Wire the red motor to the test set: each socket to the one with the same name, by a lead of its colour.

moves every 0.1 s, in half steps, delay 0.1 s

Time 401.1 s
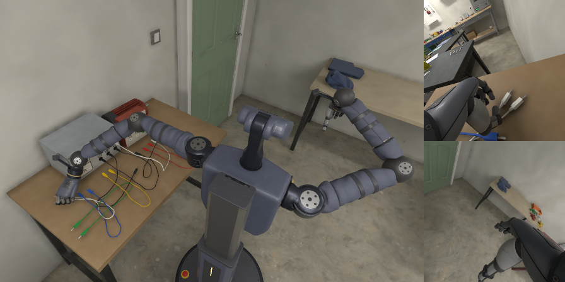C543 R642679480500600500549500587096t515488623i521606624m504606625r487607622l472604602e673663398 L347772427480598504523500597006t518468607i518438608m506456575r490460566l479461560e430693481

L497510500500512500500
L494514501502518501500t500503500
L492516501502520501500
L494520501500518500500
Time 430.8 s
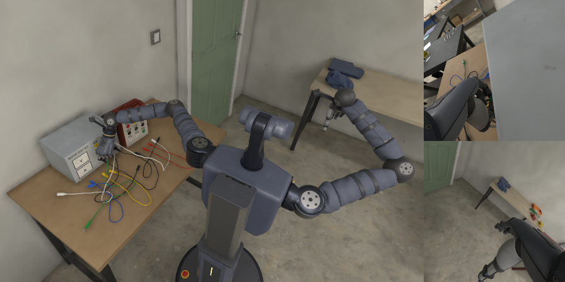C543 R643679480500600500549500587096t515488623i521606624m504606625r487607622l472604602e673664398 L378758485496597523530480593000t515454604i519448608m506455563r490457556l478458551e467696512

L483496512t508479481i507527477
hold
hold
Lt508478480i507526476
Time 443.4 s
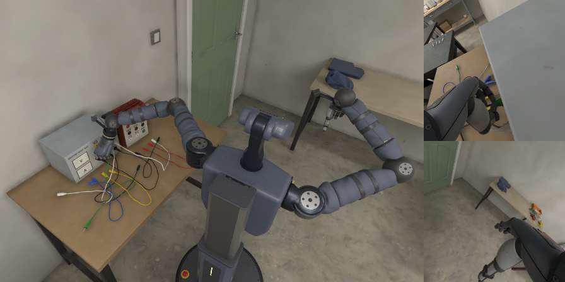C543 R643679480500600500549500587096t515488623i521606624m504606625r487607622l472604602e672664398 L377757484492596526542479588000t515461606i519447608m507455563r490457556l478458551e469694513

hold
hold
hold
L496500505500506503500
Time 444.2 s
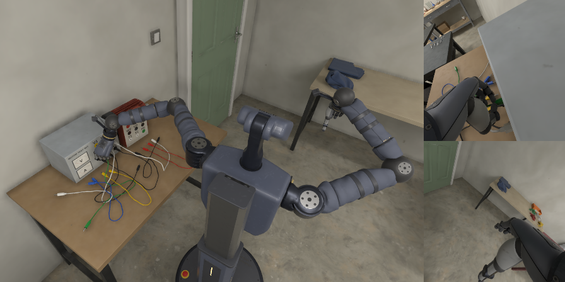C543 R642679480500600500549500587096t515488623i521606624m504606625r487607622l472604602e672664398 L377757484492596527545479587000t517462606i520445607m507456569r490460560l479460555e470693513

Lt500508501i497491501m499500506r500500503
Lt500505501i499495501m500500502r500500502l500500503
L505490497t500501500i500499500m500500502r500500502
L511476493r500500502
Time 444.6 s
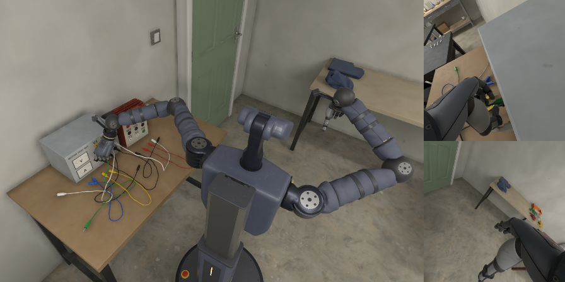C543 R642679480500600500549500587096t515488623i521606624m504606625r487607622l472604602e672664398 L377756484492596527545479587008t518469607i518437608m506456573r490460564l479461559e470693513

L529468493i500501500
L549468493496500502500r500500501e549486516
L570478515492498504500e579496523
L581488542491498505500e601510522
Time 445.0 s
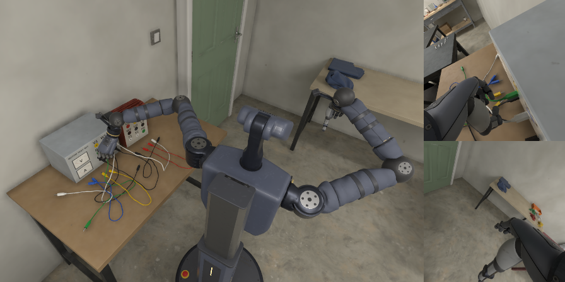C543 R642679480500600500549500587096t515488623i521606624m504606625r487607622l472604602e673663398 L387750483491597524545482588007t518469607i518437608m506456574r490460566l479461559e480691516

L586496562491498505500e611520518
L587496567489496507500e613526509
L586498569488496506500
L584500568489498504500
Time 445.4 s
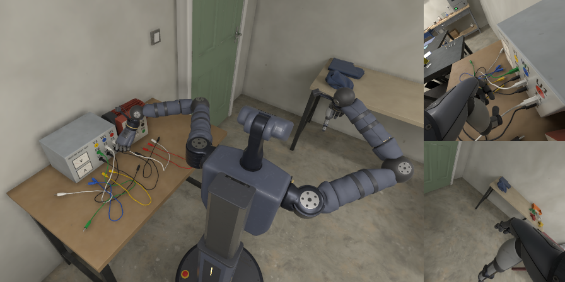C543 R642679480500600500549500587096t515488623i521606624m504606625r487607622l472604602e672664398 L405749497485598516544492590007t518469607i518437608m506456574r490460566l479461559e504696519

L581514565491498505500
L578532563492498504500
L567556554493498502500e559540481
L551572541e542536483
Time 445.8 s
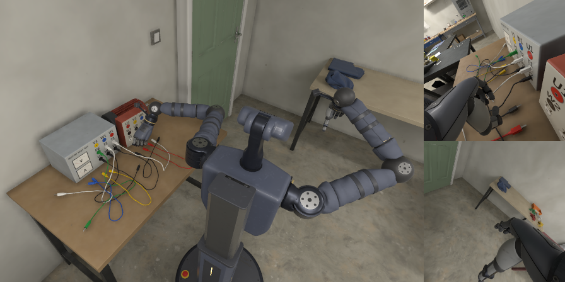C543 R643679480500600500549500587096t515488623i521606624m504606625r487607622l472604602e672664398 L422755510481598510542499591007t518469607i518437608m506456574r490460566l479461559e521705515

L537576530e528538484
L527566524500500500500e516536487
L519550515e510526490
L512534510e505518494
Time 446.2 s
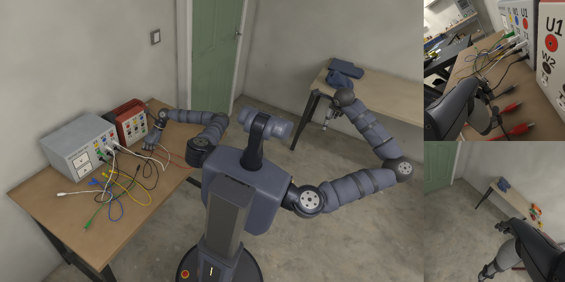C543 R642679480500600500549500587096t515488623i521606624m504606625r487607622l472604602e673664398 L428768515481598509542500591007t518469607i518437608m506456574r490460566l479461559e525711512

L506518505500500500500e503508497
L503506503
hold
hold
L497500500500506500500t500501500i500499500
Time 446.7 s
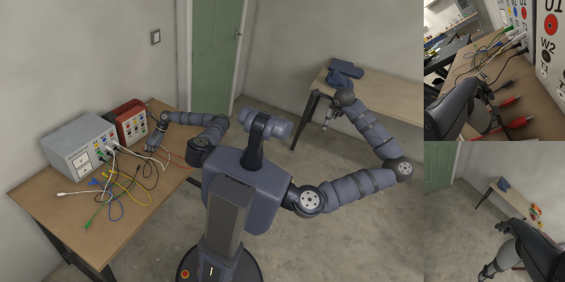C543 R642679480500600500549500587096t515488623i521606624m504606625r487607622l472604602e673664398 L429772516481598509542500591007t518469607i518437608m506456574r490460566l479461559e526714511

L494504501500514500500
L493508502500522500500
L492508504498526499500
L492510504498530499500
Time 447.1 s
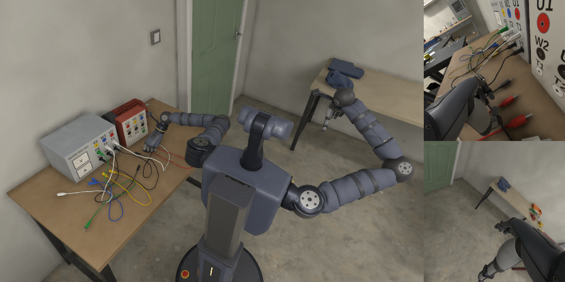C543 R642679480500600500549500587096t515488623i521606624m504606625r487607622l472604602e673664398 L428773516482598511550500586008t518469607i518436608m506456574r490460566l479461559e527714511

L492512504500530500500
L492514504500524500500e507500498
L493518502500518500500
L496520502
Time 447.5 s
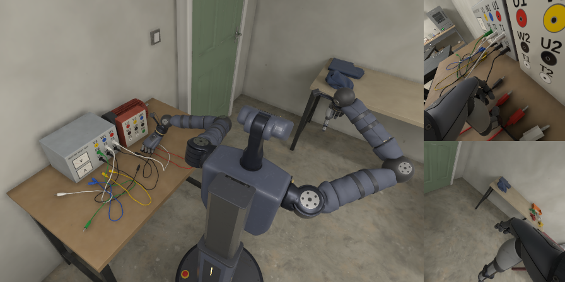C543 R642679480500600500549500587096t515488623i521606624m504606625r487607622l472604602e673664398 L426776517485598513567500574008t518469607i518436608m506456574r490460566l479461559e528715510

L498520499
L500512500
hold
hold
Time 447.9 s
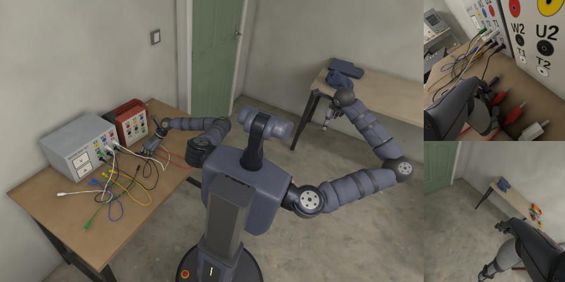C543 R642679480500600500549500587096t515488623i521606624m504606625r487607622l472604602e673664398 L426779517486598514570500572008t518469607i518436608m506456574r490460566l479461559e528716510

hold
L497504500t500501500
Lt500496500i501505500
L500504500t500495500
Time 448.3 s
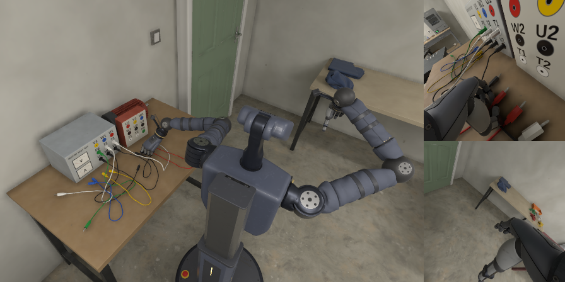C543 R643679480500600500549500587096t515488623i521606624m504606625r487607622l472604602e673664398 L426779517486598514570500572008t517470606i518437608m506456574r490460566l479461559e528716510

Li500505500
Li500505500
Li501505500
Li501503500
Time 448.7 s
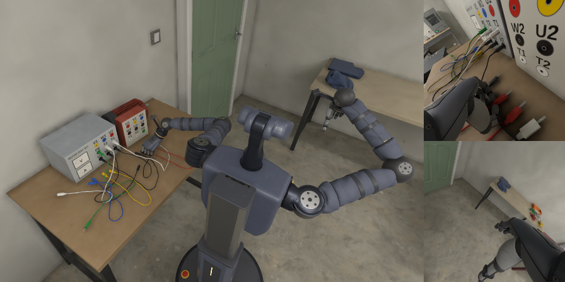C543 R643679480500600500549500587096t515488623i521606624m504606625r487607622l472604602e673664398 L426779517486598514570500572001t518465607i518443608m506456574r490460566l479461559e528716510

Lt500497498i501505497m500500499r500500499l500500499
Lt501490495i502510494m500500497r500500497l500500497
L498502499t501486493i502513492l501500497
L498490499m500500497r500500497
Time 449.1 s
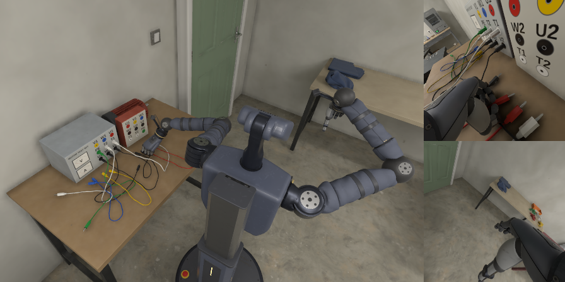C543 R642679480500600500549500587096t515488623i521606624m504606625r487607622l472604602e673664398 L426779517486598514570500572000t518464605i521447607m507456573r490460565l479461558e528717510

L498474499m500500497r500500497l501499498
L497456497t502491496i500508496m500500497l500500498e501470508
L495444493t502495498i500505498m500500497r500500497l500500498
L490428490501498498500m500500497l500500498
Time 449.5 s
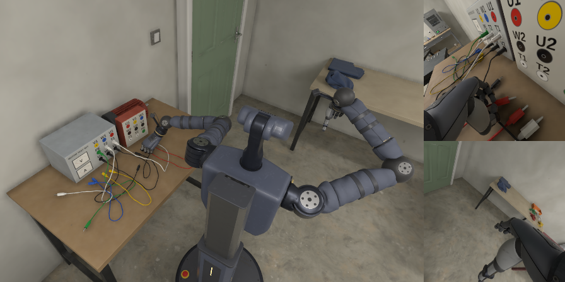C543 R642679480500600500549500587096t515488623i521606624m504606625r487607622l472604602e673664398 L426774517486598514570500572000t516463606i520448607m507456569r490460561l479460555e528713511

L485416483503496497500t502494497i501506497m500500497r500499497l500499498
L474414474504492498500i501506497m500500497l500499498
L466422462505488497500e462446518
L456438452508480491500m500499498r500499498l500499498e446440523
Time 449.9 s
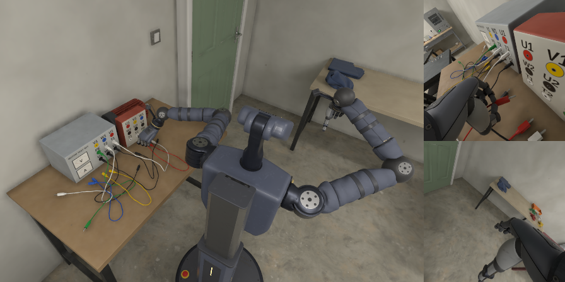C543 R642679480500600500549500587096t515488623i521606624m504606625r487607622l472604602e673663398 L421756513486598516567497575000t517463606i519447608m507456564r490459558l479459552e524701515

L451456446510474488500
L451470446512474489500
L455478451510476490500r499498499
L464486458509480492500
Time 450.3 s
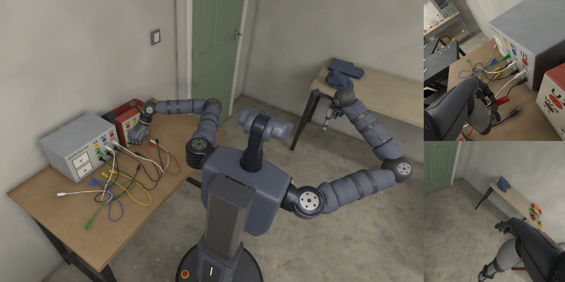C543 R642679480500600500549500587096t515488623i521606624m504606625r487607622l472604602e672664398 L413747503491597521554487583000t517463606i519447608m507455563r490458556l478459551e512693518

L472488467506484492500
L480490477504488495500
L487494484503492497500
hold
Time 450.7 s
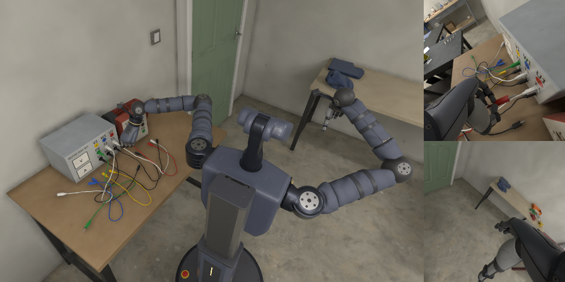C543 R642679480500600500549500587096t515488623i521606624m504606625r487607622l472604602e672664398 L407744496493597524542480589000t517463606i519447608m507455563r490457556l478459551e501689519

L498498499
hold
L500500500
hold
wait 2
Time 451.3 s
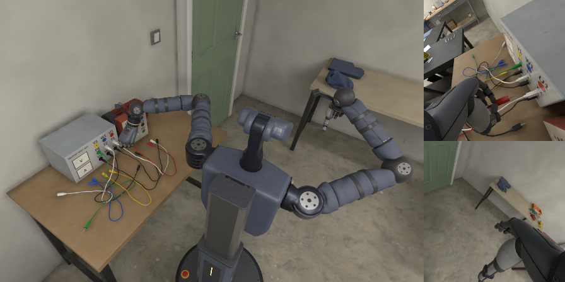C543 R642679480500600500549500587096t515488623i521606624m504606625r487607622l472604602e672664398 L406744495493597525541480589000t517463606i519447608m507455563r490457556l478459551e499689519

L500500500
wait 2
L491500505
L480500512500502497500
L472500516497504495500
L467500519498506493500
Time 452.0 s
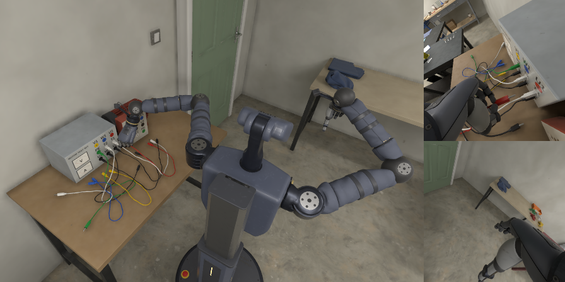C543 R642679480500600500549500587096t515488623i521606624m504606625r487607622l472604602e672664398 L404744496494597525541480589000t517463606i519447608m507455563r490457556l478459551e497689519

L464500520498506493500
L467500519497504495500
L472500516
L479498514
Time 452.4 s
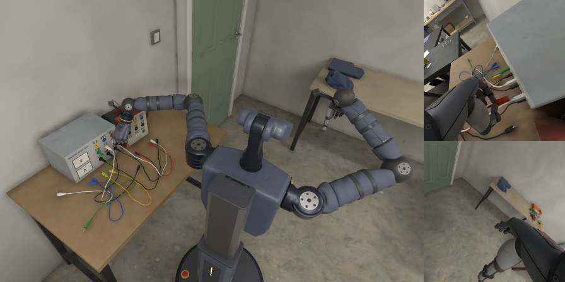C543 R642679480500600500549500587096t515488623i521606624m504606625r487607622l472604602e672664398 L397744500500597522543480588000t517463606i519447608m507455563r490457556l478459551e489690518

L484498510
L488500508
hold
L497500500
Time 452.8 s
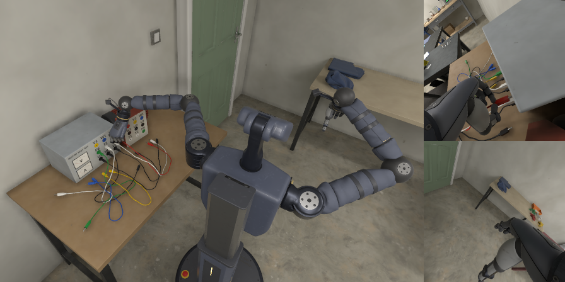C543 R642679480500600500549500587096t515488623i521606624m504606625r487607622l472604602e672664398 L393744503500598522543480588000t517463606i519447608m507455563r490457556l478459551e485690517

hold
hold
L496500505t502491496i502508496r500500501
L494498508t503485492i503513492m500500501l500500501
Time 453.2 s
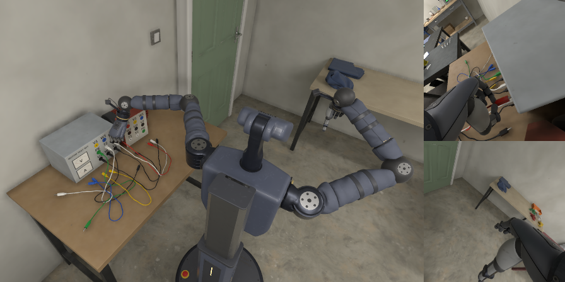C543 R642679480500600500549500587096t515488623i521606624m504606625r487607622l472604602e672664398 L393744503500598522543480588000t517463606i519447608m507455563r490457556l478459551e485690517

L490498510t503479486i503519485
L487500510t504476482i503522481
L487500510500498500500t505474480i505524479m500500499
L486500512t506473479i506525478r500500499
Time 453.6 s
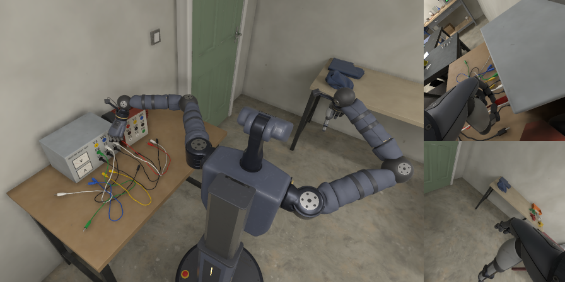C543 R642679480500600500549500587096t515488623i521606624m504606625r487607622l472604602e672664398 L391744504500598522543480588000t516462606i519448608m507455564r490457557l478458551e483691517

L486500512502498501500l501500499
L487502510500498500500
L490500510500498500500e494494498
hold
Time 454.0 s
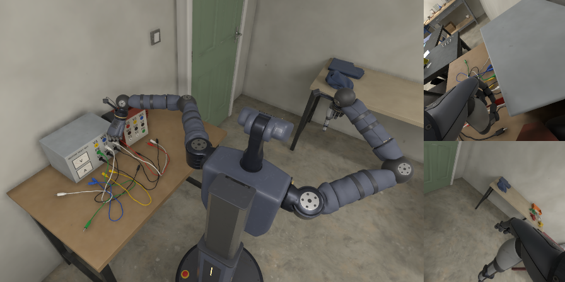C543 R643679480500600500549500587096t515488623i521606624m504606625r487607622l472604602e672664398 L390744505500598522541480589000t515461606i519447608m507455563r490457556l478459551e482691517

hold
hold
L495502503500504500500t507474479
L500502497500508500500t506480486i505519485m500500502r500501502l500501501
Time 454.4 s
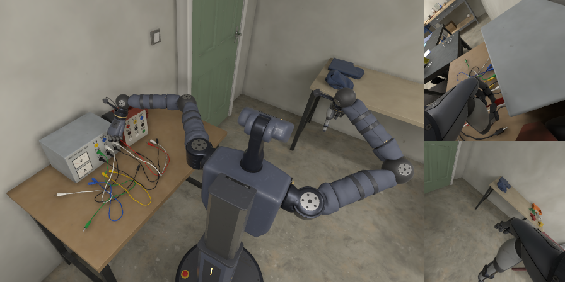C543 R643679480500600500549500587096t515488623i521606624m504606625r487607622l472604602e672664398 L390744505500597522540480589000t515461606i519447608m507455563r490457556l478459551e482690517

L500502497t503494495i501504495m500501504r500501504l501501503
Lt502506501i499492500m500501509r500503507l501502507
Lt502508502i499490501m500501506r500502508l500501505
Lt502508502i499490501r500501505
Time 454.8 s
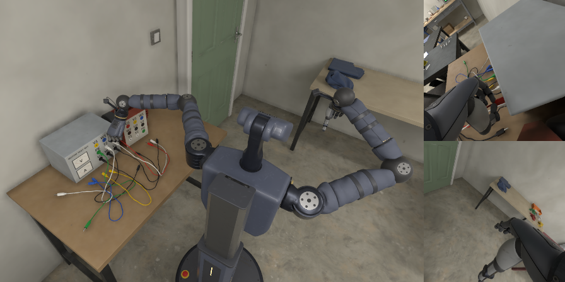C543 R642679480500600500549500587096t515488623i521606624m504606625r487607622l472604602e672664398 L390744505500597522543480588000t517464606i519443607m507456569r490460562l479461556e482690517

Lt501504500i500496501m500500502l500500502
Lt500500499m500500504r500500501
L504492498i500502500r500500501
L509478495l500500501
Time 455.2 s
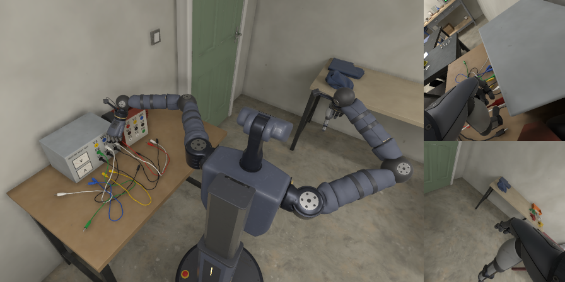C543 R642679480500600500549500587096t515488623i521606624m504606625r487607622l472604602e672664398 L390744505501597522543480588008t518469607i518437608m507457573r490460565l478461558e482690517

L523470493499500502500
L545468492499502504500
L565474509497504507500l501500501
L581484537493506512500e602512507
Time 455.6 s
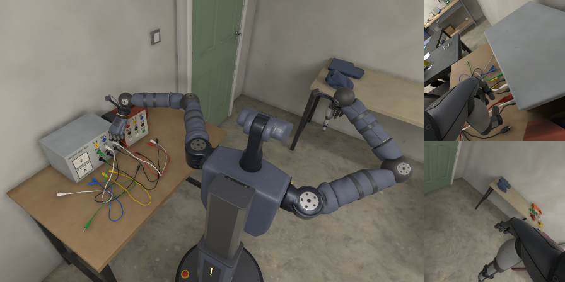C543 R642679480500600500549500587096t515488623i521606624m504606625r487607622l472604602e672664398 L397738503498598522544481588006t518469607i518438608m507457574r490460566l478461559e493689518

L588494560489508514500e612524500
L589498569487508516500
L584508568490508515500
L578528565493506512500
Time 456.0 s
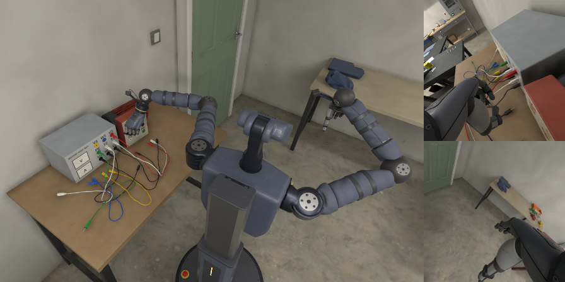C543 R643679480500600500549500587096t515488623i521606624m504606625r487607622l472604602e672665398 L413737514490598516550491586006t518468607i518438608m507457574r490460566l479461560e511693518

L566554555495504509500e565546480
L552578544496504505500
L541592535
L533598529
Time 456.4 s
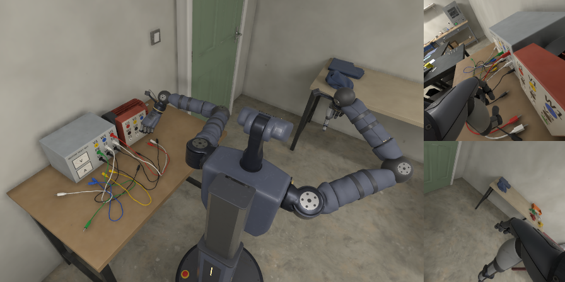C543 R642679480500600500549500587096t515488623i521606624m504606625r487607622l472604602e672664398 L428750526483598512554499584006t518468607i518438608m507457574r490460566l479461560e527707513

L528588525500500500500e511546486
L525574520e510534488
L519556515e505526491
L512540510500500500500e503520493
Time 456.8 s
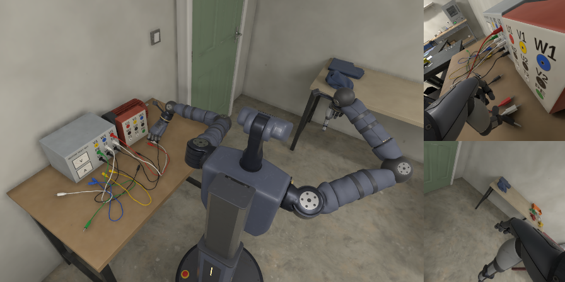C543 R642679480500600500549500587096t515488623i521606624m504606625r487607622l472604602e672664398 L434768532483598511554500584006t518468607i518438608m507457574r490460566l479461560e529716510

L508524506e505512494
L503510503e503504497
Le500500500
hold
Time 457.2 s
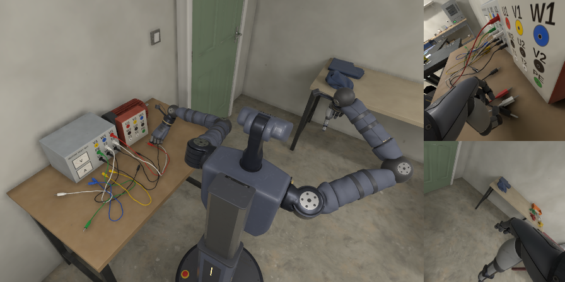C543 R642679480500600500549500587096t515488623i521606624m504606625r487607622l472604602e672664398 L436772533482598511554500584006t518468607i518438608m507457574r490460566l479461560e529718510

hold
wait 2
L500498500
hold
hold
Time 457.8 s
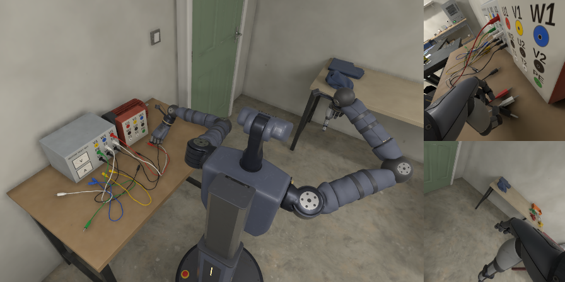C543 R642679480500600500549500587096t515488623i521606624m504606625r487607622l472604602e672664398 L435772533483598511554500584006t518468607i518438608m507457574r490460566l479461560e529717510

hold
L500500500500506500500
L499500502499512502500
L499500502499520502500
L499500502500526500500
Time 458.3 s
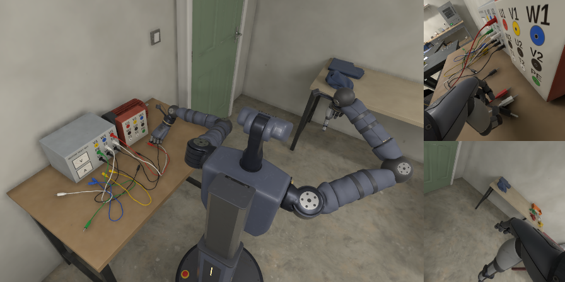C543 R642679480500600500549500587096t515488623i521606624m504606625r487607622l472604602e672664398 L435772533483598512561501579006t518468607i518438608m507457574r490460566l479461560e530718509

L497500503500530500500
L499498504500534500500e521492493
L499500504500538500500
L499500504500538500500
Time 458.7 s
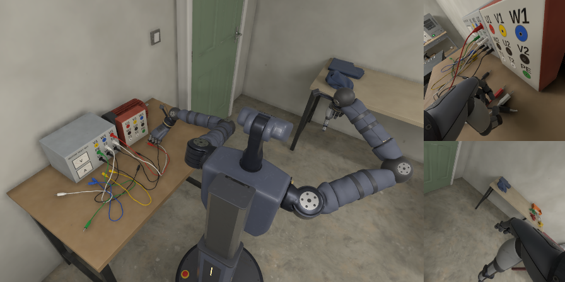C543 R642679480500600500549500587096t515488623i521606624m504606625r487607622l472604602e672664398 L435772534487598516578500562006t518468607i518438608m507457574r490460566l479461560e534717507

L496500505500538500500
L496500505500538500500e510470503
L496500505500538500500e505454509
L499498504500538500500
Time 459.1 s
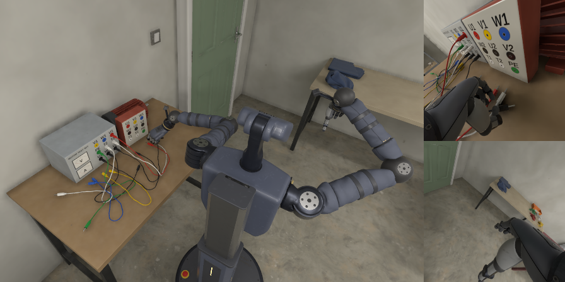C543 R642679480500600500549500587096t515488623i521606624m504606625r487607622l472604602e672664398 L435772535492598519593500537006t518468607i518438608m507457574r490460566l479461560e536711508

L497500503500538500500
L499500504500538500500
L498500506500540500500
L496500505499540502500
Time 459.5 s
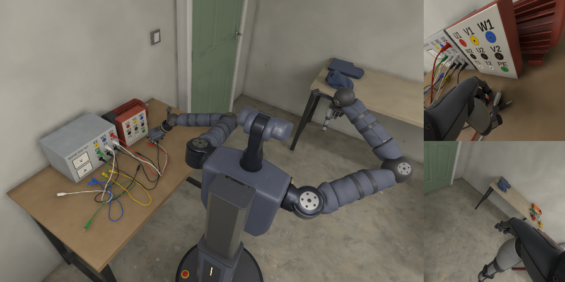C543 R642679480500600500549500587096t515488623i521606624m504606625r487607622l472604602e672664398 L435772537498598521600500510006t518468607i518438608m507457574r490460566l479461560e536708509

L496500505499538502500
L498500506500536500500
L497500503500532500500
L499498504500528500500
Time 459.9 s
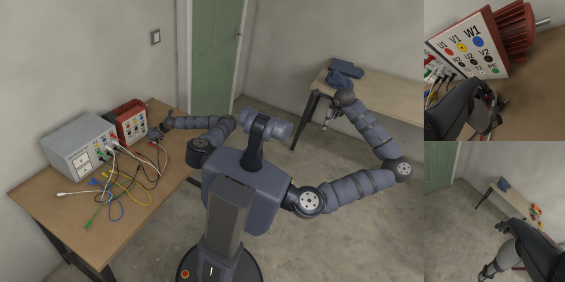C543 R642679480500600500549500587096t515488623i521606624m504606625r487607622l472604602e672664398 L434772537502598520599500486006t518468607i518438608m507457574r490460566l479461560e534712509

L499500504500520500500
L499500502500512500500
L500500500500506500500
hold
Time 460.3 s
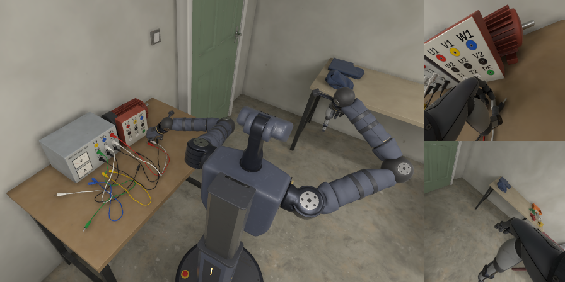C543 R642679480500600500549500587096t515488623i521606624m504606625r487607622l472604602e672664398 L434772538505598519596501473006t518468607i518438608m507457574r490460566l479461560e532716508

hold
L501508506501502498500t499504500i499496500
L502518510503506497500t499505500i499495500
L502526510e496510499
L502530507t500502500e497512497
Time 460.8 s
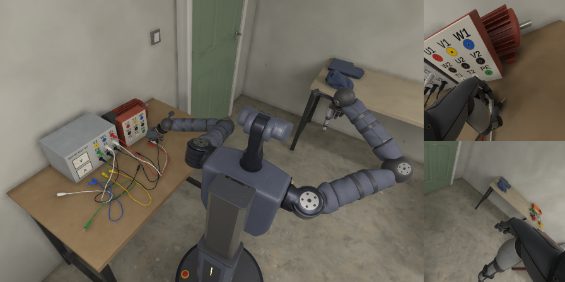C543 R642679480500600500549500587096t515488623i521606624m504606625r487607622l472604602e672664398 L434774539506598520596500471012t517472607i517434608m507457574r490460566l479461560e532718508

L502526504e498514496
L500518500e501512496
Le498504499
L500504500500502500500
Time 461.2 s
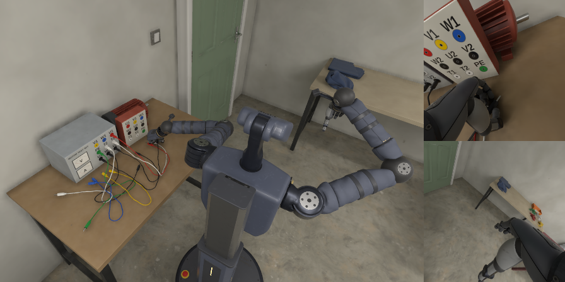C543 R642679480500600500549500587096t515488623i521606624m504606625r487607622l472604602e672664398 L435779540507598520596500471013t517473607i517433608m507457574r490460566l479461560e531720508

L500502500m499500500
L500502500500500500500
Lt500498500i500502500
Lt501495500i501505500
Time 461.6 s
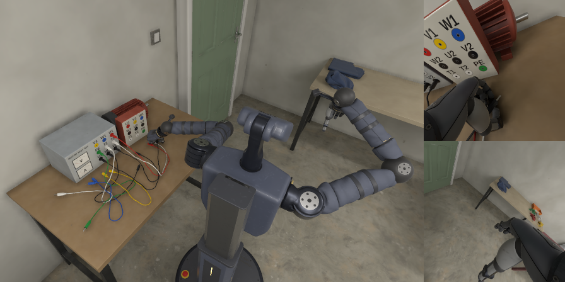C543 R642679480500600500549500587096t515488623i521606624m504606625r487607622l472604602e672664398 L435779540506598520595500470013t517473606i517433608m506457574r490460566l479461560e531720508

Li501505500
Li500505500
Lt500498500i501505500
Lt499501500i500506500
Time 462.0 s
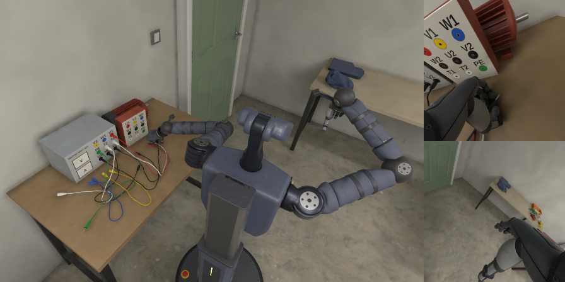C543 R642679480500600500549500587096t515488623i521606624m504606625r487607622l472604602e672664398 L435779540506598520595500470006t518469607i518438608m506457574r490460566l479461560e531720508

Li500502499
Lt501493496i501507495m501500498r500500498l500500498
Lt502485493i503512492m501500497r500500497
Lt502482491i503514491m500500497r500500497l500500497
